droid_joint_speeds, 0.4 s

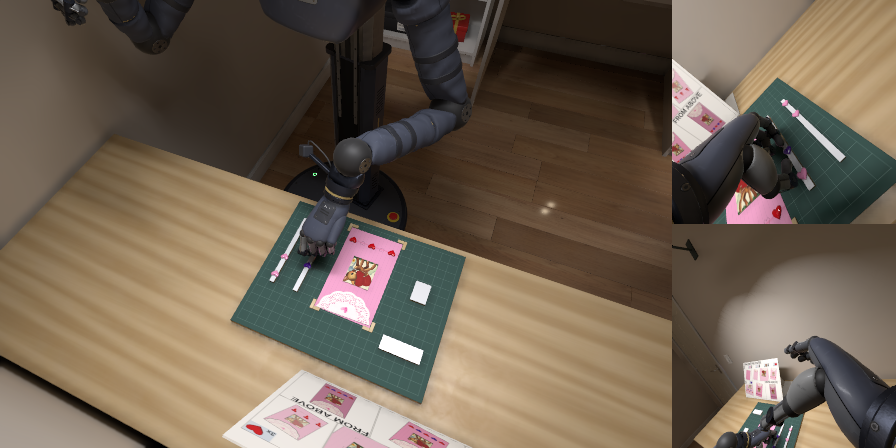R joints 38 23 -1 129 76 -75 58, 450 -72 487, -9 93 -35, 94 20 28, 96, tips 15 -12 123, 21 106 124, 4 106 125, -13 107 122, -28 104 102. L joints -11 22 -2 121 14 -71 14, 430 266 29, 0 -1 -100, -100 1 0, 12, tips 18 -28 106, 18 -66 108, 6 -44 74, -10 -40 66, -21 -39 60. Torso joints 774. Camera 759 584 813, -42 -34 -84, -58 81 -4

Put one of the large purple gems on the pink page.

[0.00, 0.00, 0.00, 0.00, 0.00, 0.00, 0.00, 0.00, 0.000, 0.000, 0.000, 0.000, 0.000, 0.000, 0.000, 0.000, 0.000, 0.000, 0.000, 0.000, 0.000, 0.000, 0.000, 0.04, -0.04, -0.05, -0.13, -0.04, 0.09, -0.01, 0.89, -0.001, -0.004, -0.001, 0.000, 0.006, 0.000, 0.000, 0.000, 0.000, 0.000, 0.000, 0.000, 0.000, 0.000, 0.000, 0.000]
